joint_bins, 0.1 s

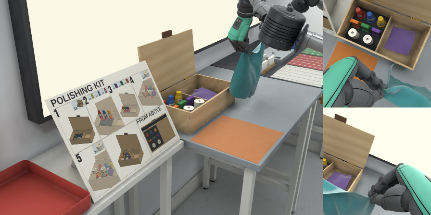R joints 57 65 -28 116 68 -70 44, 545 -235 1081, 17 34 -93, 98 0 18, 0, tips 15 44 125, 24 51 125, 6 51 126, -10 43 56, -22 42 51. L joints 115 18 -91 74 103 -88 117, 547 -36 1080, -21 -62 -76, -48 -61 63, 0, tips 14 -42 124, 24 -49 125, 6 -50 126, -10 -43 56, -22 -42 51. Torso joints 234. Base. Camera 36 1218 1439, 53 -74 -42, -81 -58 0

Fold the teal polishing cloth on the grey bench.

128 128 128 128 128 128 128 0 128 128 128 128 128 128 128 128 128 128 128 128 128 128 128 126 127 130 123 134 124 135 0 128 128 128 128 128 128 128 128 128 128 128 128 128 128 128 128 128 128 128
